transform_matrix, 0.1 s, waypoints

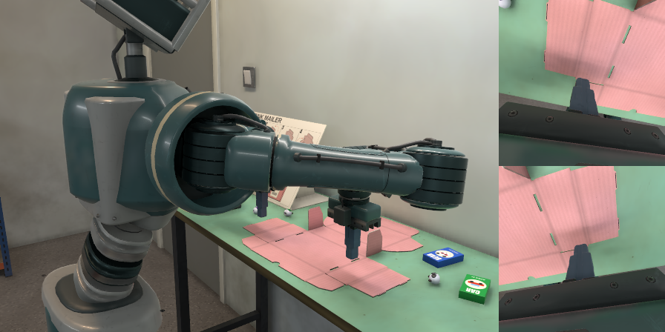R 432 -160 70, 1 0 -100, -1 -100 0, 0. L 428 166 69, 0 0 -100, 1 -100 0, 0. Base. Camera -277 -779 504, 56 79 -25, 82 -58 -1
right matrix: 1.000 -0.010 0.014 0.432 -0.010 -1.000 -0.002 -0.160 0.014 0.002 -1.000 0.070; gripper: 0.000
left matrix: 1.000 0.012 0.004 0.428 0.012 -1.000 0.000 0.166 0.004 0.000 -1.000 0.069; gripper: 0.000
base: 0.000 0.000 0.000

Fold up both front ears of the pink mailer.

right matrix: 1.000 -0.010 0.005 0.394 -0.010 -1.000 -0.021 -0.183 0.005 0.021 -1.000 0.041
left matrix: 1.000 0.012 -0.003 0.390 0.012 -1.000 0.017 0.189 -0.002 -0.017 -1.000 0.040
base: -0.001 0.000 0.000
